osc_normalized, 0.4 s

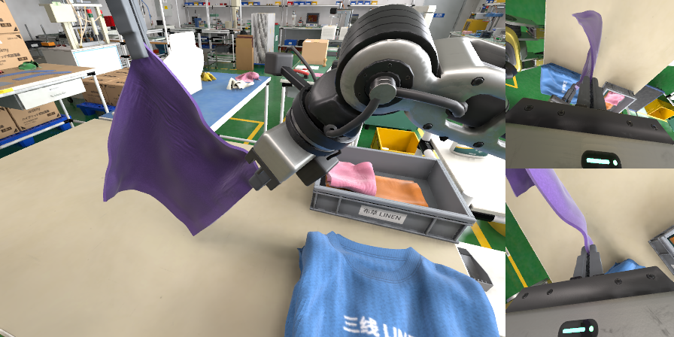R 381 112 243, 23 52 -82, 93 -37 2, 3. L 392 286 406, 1 -17 -99, 99 17 -2, 3. Base. Head 20 34. Camera 123 30 447, 77 28 -57, 34 -94 0

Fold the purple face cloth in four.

[-0.152, -0.101, 0.089, -0.227, 0.069, 0.162, 1.00, -0.166, 0.065, -0.168, -0.276, -0.045, -0.117, 1.00, 0.000, 0.000, 0.000, 0.000, 0.000]
